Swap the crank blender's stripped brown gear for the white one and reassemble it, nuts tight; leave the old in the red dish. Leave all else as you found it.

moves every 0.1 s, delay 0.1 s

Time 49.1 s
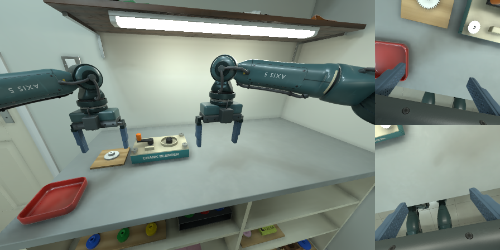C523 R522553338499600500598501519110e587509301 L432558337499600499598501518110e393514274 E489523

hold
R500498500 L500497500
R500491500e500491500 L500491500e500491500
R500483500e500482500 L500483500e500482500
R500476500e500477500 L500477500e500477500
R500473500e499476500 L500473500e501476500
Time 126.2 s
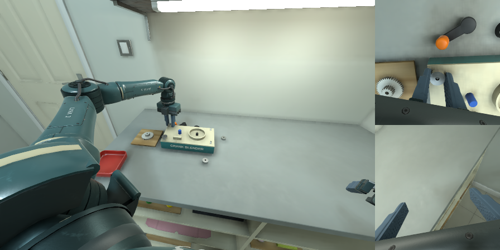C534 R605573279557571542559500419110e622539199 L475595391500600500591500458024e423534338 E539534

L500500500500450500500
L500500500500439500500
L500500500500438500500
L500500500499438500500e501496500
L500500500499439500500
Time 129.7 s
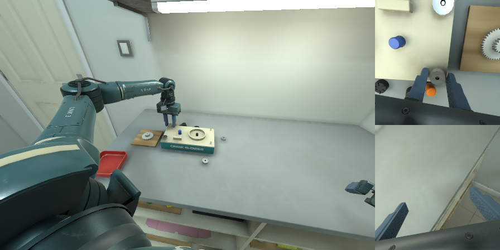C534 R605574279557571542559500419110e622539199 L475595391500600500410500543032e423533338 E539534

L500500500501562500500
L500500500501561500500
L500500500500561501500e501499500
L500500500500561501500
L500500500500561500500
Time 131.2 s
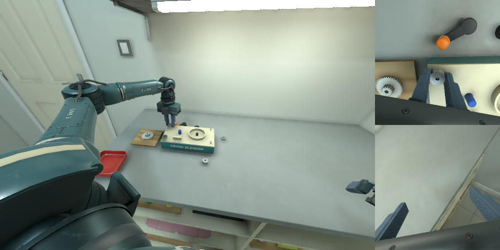C534 R605573279557571542559500419110e622539199 L475595391500600500591500458025e423535338 E539534

L500500500500496500500e501495500
L500500500500475500500
L500500500500452500500
L500500500500441500500
L500500500500439500500
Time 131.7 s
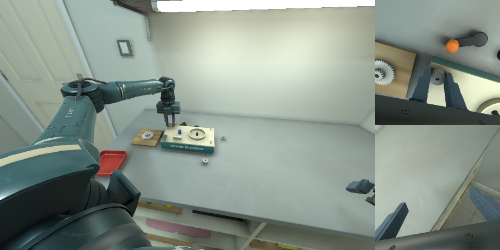C534 R605573279557571542559500419110e622539199 L475595391500600500600500492024e423534338 E539534

L500500500500438500500
L500500500500439500500e500498500
L501500500499439499500
L501500500499438499500
L501500500500438499500e501496500
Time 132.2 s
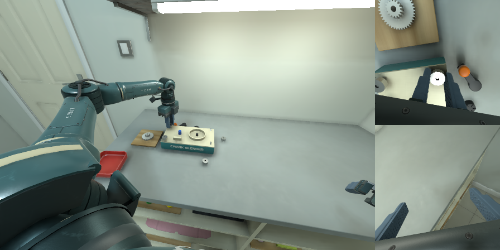C534 R605574279557571542559500419110e622539199 L475596391500600500552500585024e423534338 E539534

L501500500500439500500
L501500501500439500500
L501500501500438499500
L501500501500438499500
L501500501500438499500
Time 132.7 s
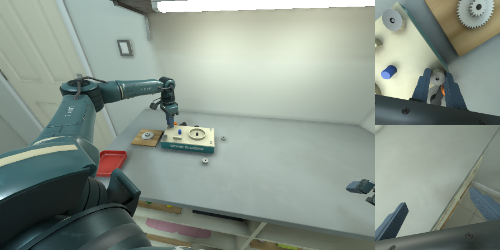C534 R605573279557571542559500419110e622539199 L475595391499600500436500577024e423533338 E539534

L501500501500439499500e500498500
L501500501500438499500
L501500501500439499500
L500500502500439499500
L500500502500439499500e501497500
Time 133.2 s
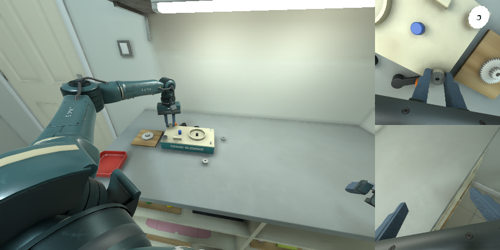C534 R605574279557571542559500419110e622539199 L475595391499600500403499475024e423533338 E539534

L500500502500439499500
L500500501500438499500
L500500501500442499500
L500500501500463500500
L500500501500486500500
